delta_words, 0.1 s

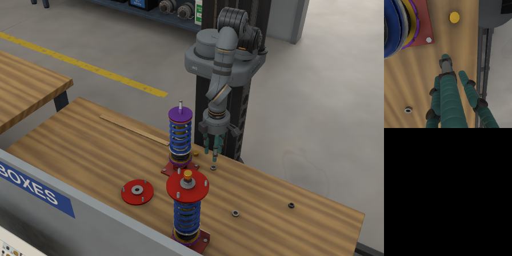R 111 1074 1108, 0 100 0, -9 0 100, 44. Base. Camera 1159, 2 65 76, 100 -2 0

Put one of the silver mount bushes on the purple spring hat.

R right 3 down 17 near 4 tipnear 1 B500500500
